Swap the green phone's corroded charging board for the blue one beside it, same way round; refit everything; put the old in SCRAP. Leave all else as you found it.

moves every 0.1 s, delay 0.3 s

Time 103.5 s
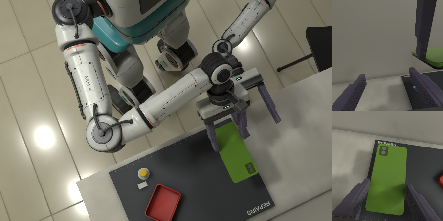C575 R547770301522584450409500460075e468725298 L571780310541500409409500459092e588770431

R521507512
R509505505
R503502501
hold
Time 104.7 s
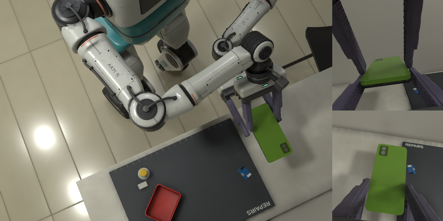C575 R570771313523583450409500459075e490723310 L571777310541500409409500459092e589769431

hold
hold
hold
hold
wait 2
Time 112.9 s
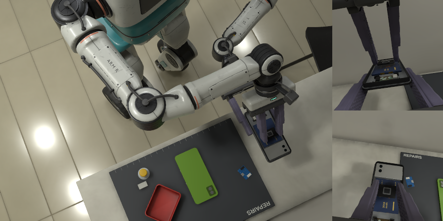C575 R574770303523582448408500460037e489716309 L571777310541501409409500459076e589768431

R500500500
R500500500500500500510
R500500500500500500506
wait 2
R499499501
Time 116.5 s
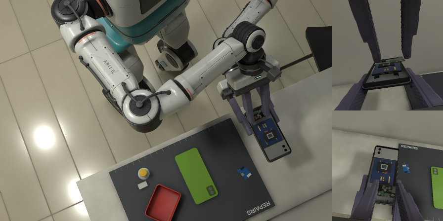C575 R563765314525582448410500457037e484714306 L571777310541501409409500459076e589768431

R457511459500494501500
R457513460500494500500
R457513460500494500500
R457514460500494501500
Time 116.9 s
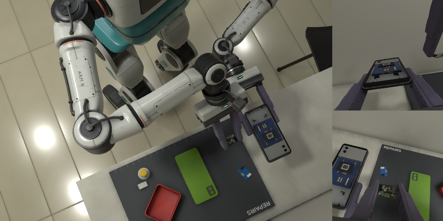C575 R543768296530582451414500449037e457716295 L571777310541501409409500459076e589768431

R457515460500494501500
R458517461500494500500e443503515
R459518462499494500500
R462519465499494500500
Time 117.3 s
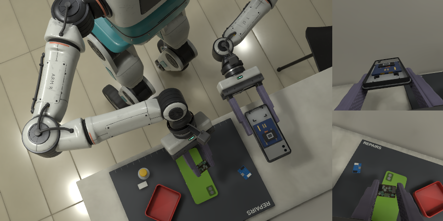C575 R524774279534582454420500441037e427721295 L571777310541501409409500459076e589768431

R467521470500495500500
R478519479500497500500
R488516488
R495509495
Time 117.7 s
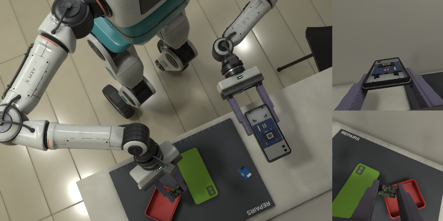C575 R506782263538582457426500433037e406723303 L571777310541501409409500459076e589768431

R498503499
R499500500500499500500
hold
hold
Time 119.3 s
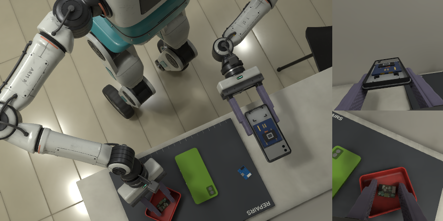C575 R499799256540582458428500430047e402726305 L571777310541501409409500459076e589768431

hold
R500489501
R500476501
R500461500
R504454501500498500500
R521467508500487500500
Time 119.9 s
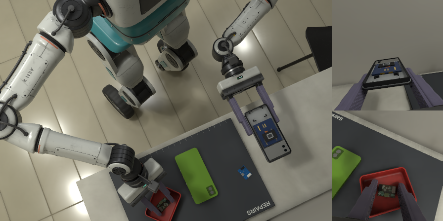C575 R499798256540582458428500430043e402726305 L571777310541501409409500459076e589768431

R540487516500474500505e518496489
R549500519500469500500e526497485
R549504520500469500500
R548506521500469500500
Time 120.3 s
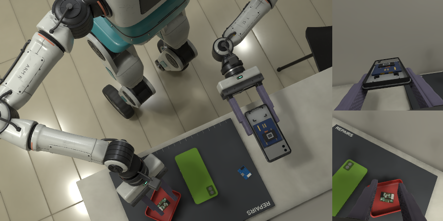C575 R503781258543582462434500425043e402723305 L571777310541501409409500459076e589768431

R547506521500468499500
R547508521500468499500
R546509521500468500500
R545510521499468500500
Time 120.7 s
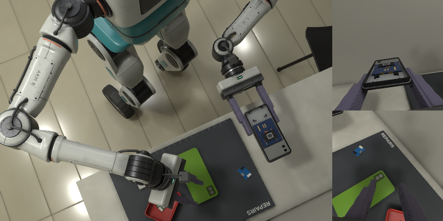C575 R524782266556582486476500403048e415723299 L571777310541501409409500459076e589768431

R544510520499469499500
R541511518500471499500
R536512516500474499500
R526512512499481499500
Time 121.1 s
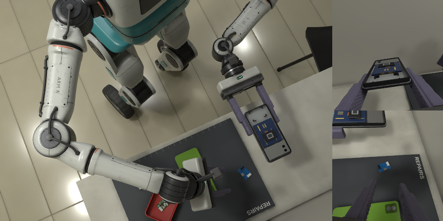C575 R545786275556582514524501403048e438728294 L571777310541501409409500459076e589768431

R516510507499488500500
R508505502499495500500
R503502500
hold
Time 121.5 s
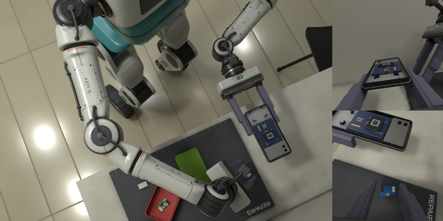C575 R560791282547581535559501419048e464732298 L571777310541501409409500459076e589768431

hold
R498510498500498500500
R497520498500496500500
R498520500
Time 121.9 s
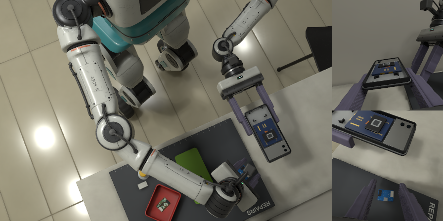C575 R562793283545581537563500422048e469733299 L571777310541501409409500459076e589768431

R500513500
R500506499
hold
hold
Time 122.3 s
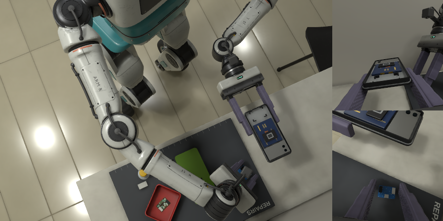C575 R562799283544581539566501425048e472735301 L571777310541501409409500459076e589768431

R500501500500500500484
hold
hold
hold
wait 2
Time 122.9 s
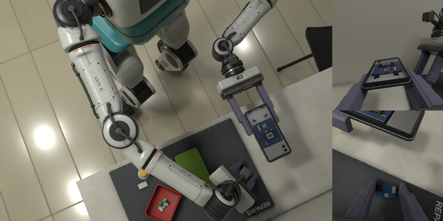C575 R562801282544581539566500425048e472736301 L571777310541501409409500459076e589768431

hold
R500500501500500500494
hold
R500500500
hold
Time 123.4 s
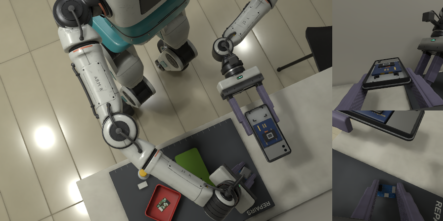C575 R562801282544581538566500424037e472736301 L571777310541501409409500459076e589768431

R500499500
R500492500
R500482500
R500468501500501500500
R501455503500504500500
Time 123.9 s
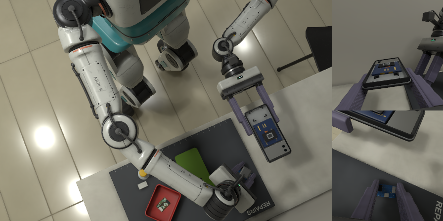C575 R562800282544581538566500424037e472736301 L571777310541501409409500459076e589768431

R503446508501511501500
R504444513502519501500e471470488
R505452517502526502500e468471491
R505464521503531502500
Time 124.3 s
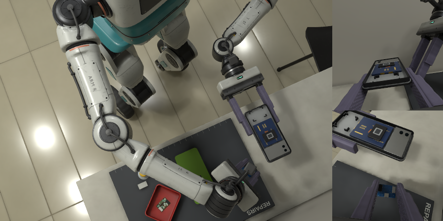C575 R562784283546581536561500421037e468730298 L571777310541501409409500459076e589768431

R505474523503532501500
R505483523503532501500
R505489522503532502500
R504493522503532502500
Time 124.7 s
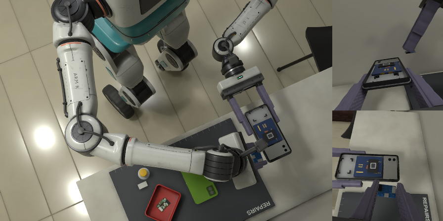C575 R564765291555582517525503403037e455718295 L571777310541501409409500459076e589768431

R503496522503532502500
R502499522503533502500
R502502521503533502500
R502504521503533502500
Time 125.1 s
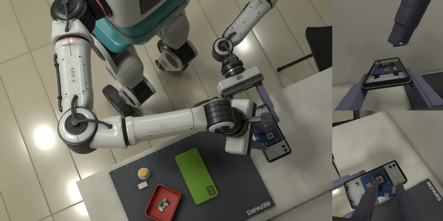C575 R566761301555583492477507403037e454708295 L571777310541501409409500459076e589768431

R501506522502533502500e540485519
R500508522502532502500e540487522
R500510519502528501500
R500511516502522501500
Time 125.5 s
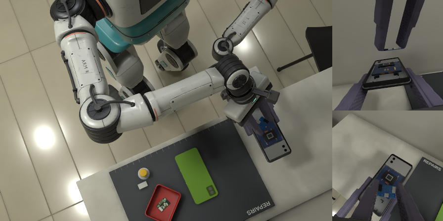C575 R567762310544585471433509426037e466701300 L571777310541501409409500459076e589769431

R500511510501514501500
R499510506501508500500
R499506503
hold
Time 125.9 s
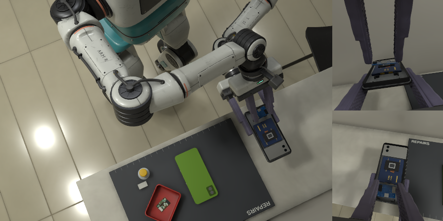C575 R568766318528587459410508456037e482698309 L571777310541501409409500459076e589769431

R500500500500500500500
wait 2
R500503500
R500506501
R500506501
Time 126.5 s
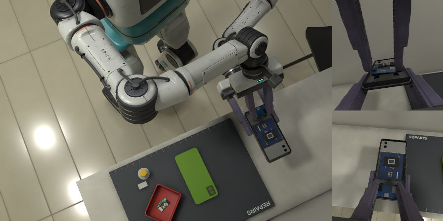C575 R568768319526587458408509461037e485699310 L571777310541501409409500459076e589769431

R500504500
R500502499
R499501498
R498500497499500500500
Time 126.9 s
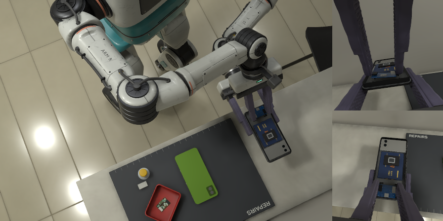C575 R568770319526587458408509461037e486699310 L571777310541501409409500459076e589769431

R498500497498500501500
R499500498496500501500
R500501499493500502500
R500501500492500502500
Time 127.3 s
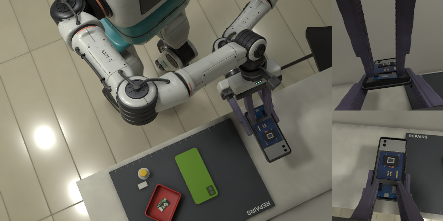C575 R567771318527586457409509461037e485700310 L571777310541501409409500459076e589769431

R501502500493500502500
R500503501496500501500
R501504501
R500503501500500500500
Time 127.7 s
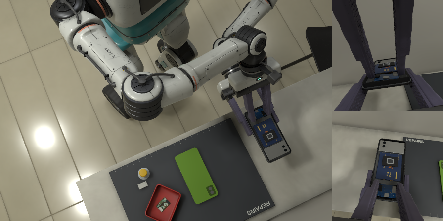C575 R567771318524583450408503460037e488699313 L571777310541501409409500459076e589769431

R500501501
hold
hold
R500500501500500500510
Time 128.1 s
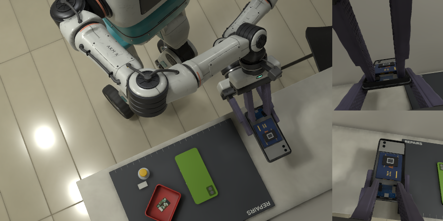C575 R567772318523581447408500460037e490699314 L571777310541501409409500459076e589769431

R500500501500500500506
hold
hold
hold
hold
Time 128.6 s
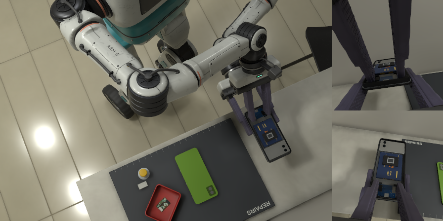C575 R567772319523581446408500460037e491699314 L571777310541501409409500459076e589769431

R501497498
R502491495
R507489485
R514493470501500500500
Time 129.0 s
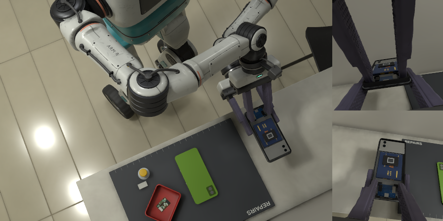C575 R567772319523581447408500460043e491699314 L571777310541501409409500459076e589769431

R516498464
R514500468
R509503480
R504507491
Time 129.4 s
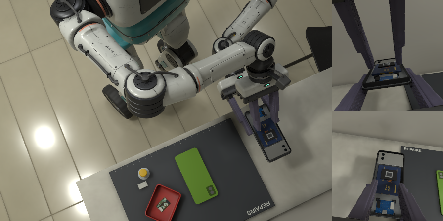C575 R571769309523582447408500460043e489699313 L571777310541501409409500459076e589769431

R501507498
hold
hold
hold
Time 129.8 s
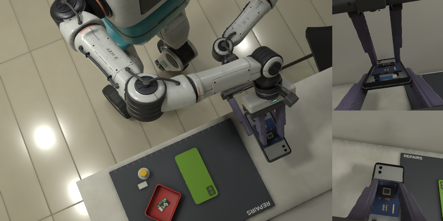C575 R574771302523582448408500460043e489702312 L571777310541501409409500459076e589769431

R500500500500500500489
hold
hold
hold
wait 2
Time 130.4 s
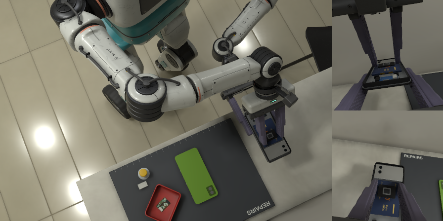C575 R574771302523582447408500460043e489702312 L571777310541501409409500459076e589769431

R500500500500500500494
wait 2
R499496503
R497493507501500500500
R493492516504500499500
R489494525506500498500e493492497
R487497529506500498500e493493497
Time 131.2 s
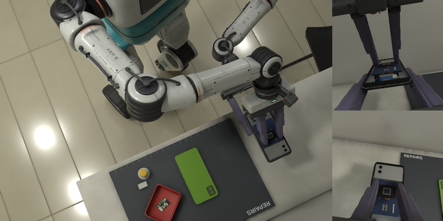C575 R574770302523582447408500460037e489702312 L571777310541501409409500459076e589769431

R488499529507500499500e495496498
R491501522506500499500
R494502514
R497502507502500500500
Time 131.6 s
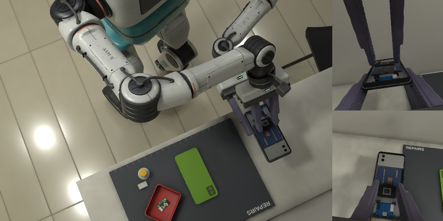C575 R570768312526585453409505460037e486699311 L571777310541501409409500459076e589768431

hold
hold
R500502500
R500505501
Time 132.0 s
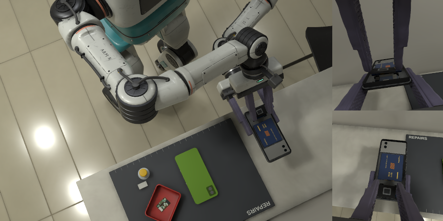C575 R568768319527587458409509460037e485698310 L571777310541501409409500459076e589769431

R500506501
R500504500
R499502499
R499501497
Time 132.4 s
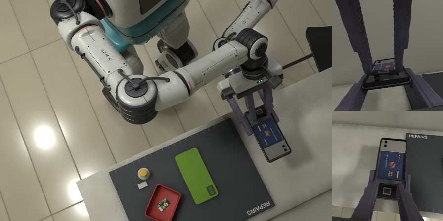C575 R568769319526587459408509461037e485699310 L571777310541501409409500459076e589769431

R499500496499500500500
R499500497498500501500
R499500498495500501500
R500500500493500502500
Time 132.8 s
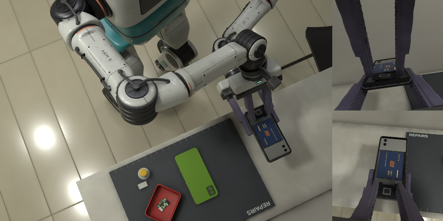C575 R567771319526587459409509461037e485700310 L571777310541501409409500459076e589769431

R500501501492500502500
R500501501493500502500
R500501501496500501500
R500501502
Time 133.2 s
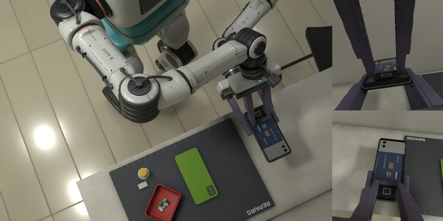C575 R567771318525585453408505460037e487699312 L571777310541501409409500459076e589769431

R500501502500500500500
hold
hold
hold
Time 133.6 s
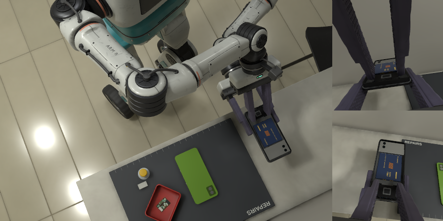C575 R567771318523582447408500460037e490698314 L571777310541501409409500459076e589769431

R500500501500500500510
R500500501500500500506
hold
hold
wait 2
